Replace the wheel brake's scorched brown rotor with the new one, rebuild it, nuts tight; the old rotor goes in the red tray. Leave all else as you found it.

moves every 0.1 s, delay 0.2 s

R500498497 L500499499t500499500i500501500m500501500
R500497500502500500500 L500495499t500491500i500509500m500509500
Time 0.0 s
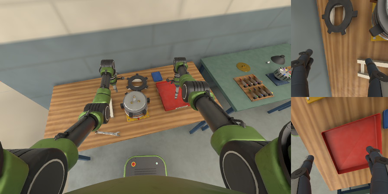C559 R559701388500600500496500600126t500425646i512574647m488574647e557615324 L440696403498588548503548412126t500575645i512426647m488426647e443633304

R500495506505500500500 L500489498t500488500i500512500m500512500
R495492515511502500500 L492486493498503500500t500489500i500511500m500511500
R487489525518505500500 L480487483495508500500t500489500i500511500m500511500
R466487523521512502500 L461492475493516501500t500489500i500511500m500511500
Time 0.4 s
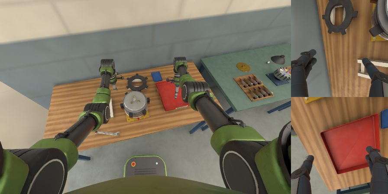C559 R559700390500600504497496600126t500425646i512574647m488574647e557617322 L439694402499588548503548412109t500564646i512438647m488438647e443633304

R442486515521522504500 L443499468492524503500t500489500i500511500m500511500
R421486499516529506500 L430504463490529505500t500489500i500511500m500511500
R411486484510532507500 L424507459488531507500t500489500i500511500m500511500
R410486471503531506500 L425509454486531509500t500489500i500511500m500511500
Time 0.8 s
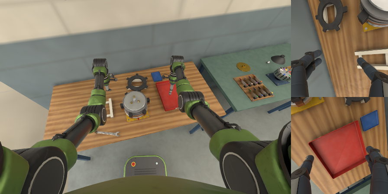C559 R545697397501597526516475595126t500425646i512574647m488574647e552628313 L424692394506591540482540410083t500551646i512450647m488450647e436635301

R412487461498529504500 L429509449483530509500t500489500i500511500m500511500
R416488453494527501500 L435508443481528509500t500497500i500502500m500502500
R419489448492526497500 L440507439479525509500t500487498i500510499m500510499
R424490452493524495500 L446507441481523509500t500498499i500502499m500502499
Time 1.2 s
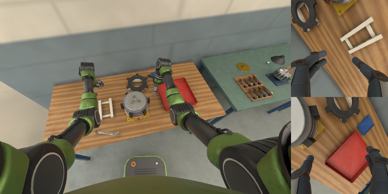C559 R514692385506597525550475583126t500425646i512574647m488574647e543637303 L399696376508598519447520418060t500539646i512462647m488462647e430637297

R428492462497524494500 L451507449484521509500t500487498i500510499m500510499
R443498475500519495500 L463509463489517507500t500502500i500501500m500501500
R463506487501513497500 L477513478t500502501i500500501m500500501
R483510494 L491512490
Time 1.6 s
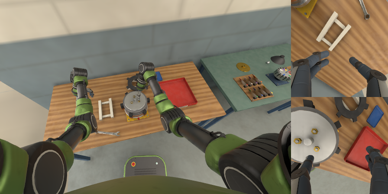C559 R494690374517597519566475571126t500425646i512574647m488574647e532638298 L385698362502600502430503428044t500530644i512469646m488469646e427641292

Li500498500m500498500
L501503499
hold
hold
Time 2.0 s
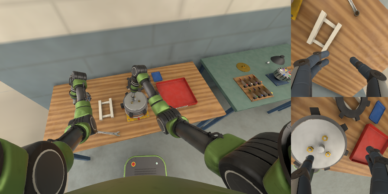C559 R490693373519596518569474567126t500425646i512574647m488574647e530638297 L383702359501600500427500431051t500535646i512466647m488466647e427641290

hold
hold
hold
L502498499
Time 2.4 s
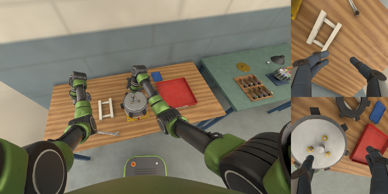C559 R489693373519596518569474567126t500425646i512574647m488574647e530638297 L383702359501600500427500431052t500535646i512466646m488466646e427641291

R502499498
L502497498
L502498498
hold
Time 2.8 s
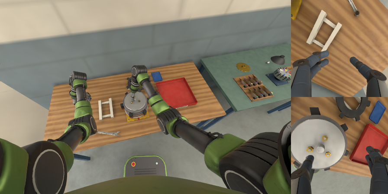C559 R489693373519597518569474567126t500425646i512574647m488574647e530638297 L383702359500600500427500431052t500535646i512466646m488466646e427641290

hold
hold
R504507502500500501500
R503514506
R491515513
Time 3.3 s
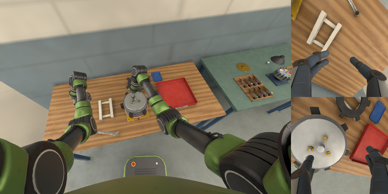C559 R490693373519597518569474567126t500425646i512574647m488574647e530638297 L383702359500600500427500431052t500535646i512466646m488466646e427642290

R477512517
R476512513
R484514504
R494512491
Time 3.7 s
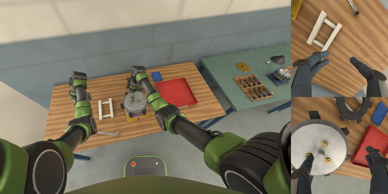C559 R485698378518597518569474567126t500425646i512574647m488574647e526632303 L383702359500600500427500431052t500535646i512466646m488466646e427642290

R501507484
R506502480
R511500482
R516501485
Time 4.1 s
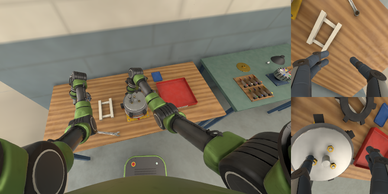C559 R483701374518597518570474567126t500425645i512574647m488574647e527634300 L383702359500600500427500431052t500535646i512466646m488466646e427642290

R519502492
R519502501
R517501508t500505502
R513494509t500506503
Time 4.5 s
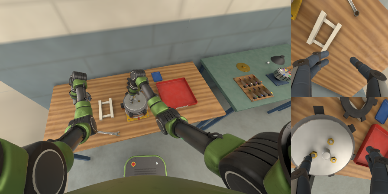C559 R487701372517597518570475567126t500421644i512574647m488574647e530638297 L383702360500600500427500431052t500535646i512466646m488466646e427642291

R507487508t500507503
R491487511t500507503
R476492514t500501501
R476503510t500498499
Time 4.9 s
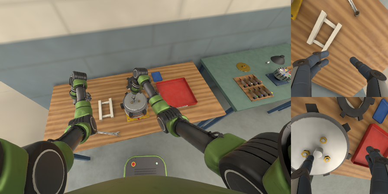C559 R489698375518597518570475567126t500427646i512574647m488574647e530636299 L383702359500600500427500431052t500535646i512466646m488466646e427641290

R485511503
R495512492
R501507484
R506503481
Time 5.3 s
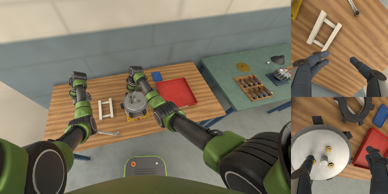C559 R483700377519597518569474567126t500425645i512574647m488574647e526631303 L383702359501600500427500431052t500535646i512466646m488466646e427642290

R510501481
R516502485
R519502492
R519501501t500504502
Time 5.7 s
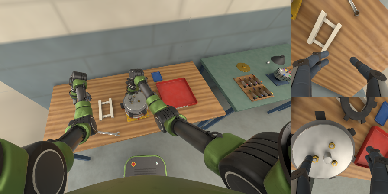C559 R485701372517597518570475567126t500421643i512574647m488574647e529637298 L383702359501600500427500431052t500535646i512466646m488466646e427642290

R517500508t500506503
R514493510
R508487509t500509505
R492488511t500508504
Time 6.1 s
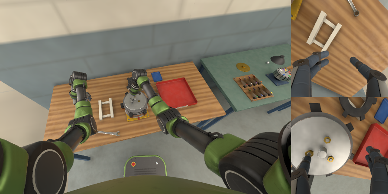C559 R489700374517597517570476568126t500421644i512574647m488574647e530637299 L383702360500600500427500431052t500535646i512466646m488466646e427642291

R476493514t500502501
R475503510t500499499
R484511503t500498498
R495511491t500498499
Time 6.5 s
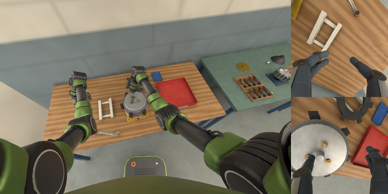C559 R484698378518597518569475567126t500427647i512574647m488574647e526632302 L383702359500600500427500431052t500535646i512466646m488466646e427642290

R502507484
R507502481
R511500482
R516501485
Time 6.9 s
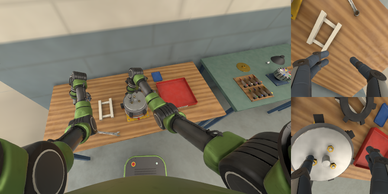C559 R483701375518597518570474567126t500425646i512574647m488574647e527634300 L383702359500600500427500431052t500535646i512466646m488466646e427642290

R519502491
R519502501
R517501508t500506502
R513493510t500508503
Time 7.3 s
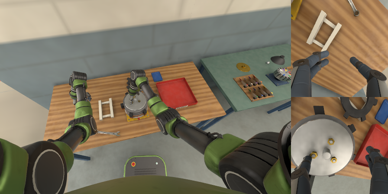C559 R488701373517597518570475567126t500419643i512574647m488574647e530638297 L383701360500600500427500431052t500535646i512466646m488466646e427642291

R510487508t500510504
R506486504t500509504
Rt500501501
R502494498t500498499
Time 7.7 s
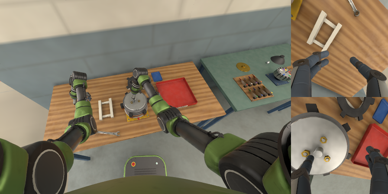C559 R490698374518597518569475567126t500428646i512574647m488574647e530637298 L383702359500600500427500431052t500535646i512466646m488466646e427641290

Rt500497499
hold
hold
R487501508
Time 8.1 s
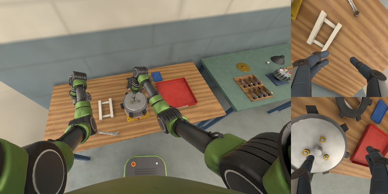C559 R491697374518597518569474567126t500425646i512574647m488574647e531637298 L383702359500600500427500431052t500535646i512466646m488466646e427642291

R475503513
R474508511
R484513503
R494512491
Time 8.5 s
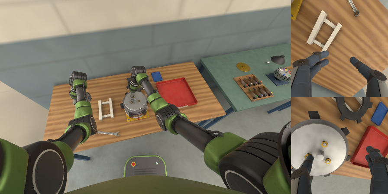C559 R485698378518597518569474567126t500425645i512574647m488574647e526632302 L383702359500600500427500431052t500535646i512466646m488466646e427642290

R501507484
R506502480
R511501481
R516501486t500501500
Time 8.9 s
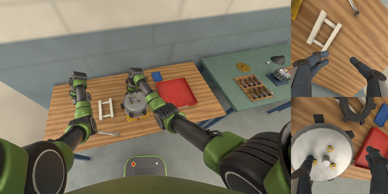C559 R483701375518597518570474567126t500424645i512574647m488574647e527634300 L383702359500600500427500431052t500535646i512466646m488466646e427642290

R520502492t500503501
R519501502t500505502
R517499508t500507503
R513492510t500509504
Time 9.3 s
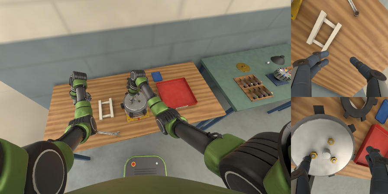C559 R488701372517597518570475567126t500418642i512574647m488574647e530638297 L383702360500600500427500431052t500535646i512466646m488466646e427642291

R508486509t500512505
R492488512t500511505
R477493515t500502501
R475503511t500498499
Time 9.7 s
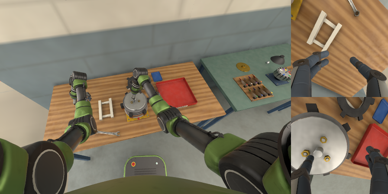C559 R489698375518597518569475568126t500428647i512574647m488574647e530636299 L383702359500600500427500431052t500535646i512466646m488466646e427641291

R484511503t500497499
R495512491t500497499
R502507484
R507502481
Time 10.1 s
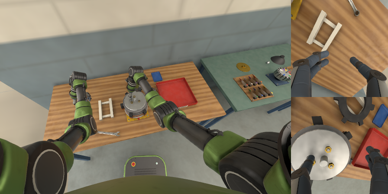C559 R483701377519597518569474567126t500426646i512574647m488574647e526631303 L383702359501600500427500431052t500535646i512466646m488466646e427642290

R510501481
R516502484
R520501491
R520501500t500505502
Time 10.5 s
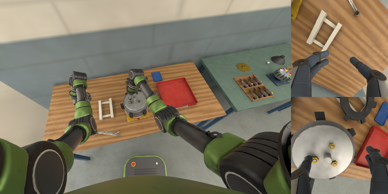C559 R485701372518597518570475567126t500420643i512574647m488574647e529637297 L383702359501600500427500431052t500535646i512466646m488466646e428642290

R518499508t500507503
R514492510t500509504
R507484510t500512505
R491486513t500512505
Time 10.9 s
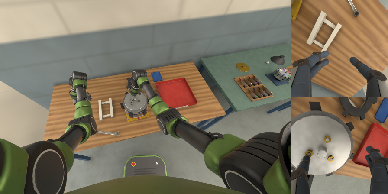C559 R489701374517597517569475568126t500419643i512574647m488574647e530637298 L383701360500600500427500431052t500535646i512466646m488466646e427642291

R476492516t500506503
R476504511t500499500
R485512503t500497499
R495512491t500496498
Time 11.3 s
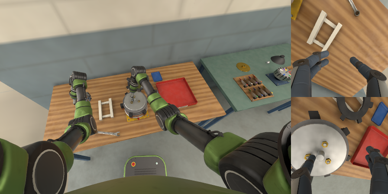C559 R485698377518597518569475567126t500429647i512574647m488574647e527632302 L383702359500600500427500431052t500535646i512466646m488466646e427642290

R501507484
R506502481
R510501482
R516501485
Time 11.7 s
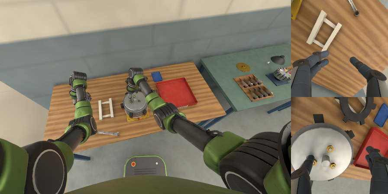C559 R483701375518597519570474567126t500426646i512574647m488574647e527634300 L383702359500600500427500431052t500535646i512466646m488466646e427642290

R520501491
R521500500t500505503
R518499508t500507504
R514491510t500510505
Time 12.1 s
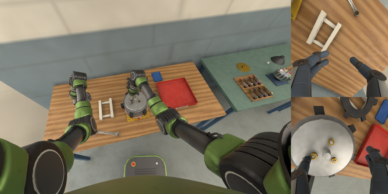C559 R488701372518597518570475567126t500418642i512574647m488574647e530638297 L383702359501600500427500431052t500535646i512466646m488466646e427642291

R510484509t500513506
R506484506t500513506
hold
Rt500499499
